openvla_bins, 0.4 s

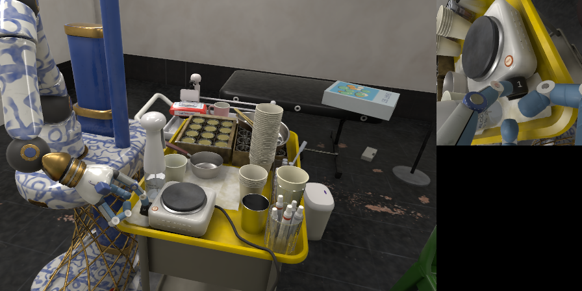R -180 132 717, 75 46 47, -61 75 24, 12, tips 0 -4 148, 17 10 108, -16 10 109. Camera 1425, 6 -88 -48

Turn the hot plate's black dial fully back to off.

129 132 123 128 128 128 21 128 130 127 128 128 128 128 128 128
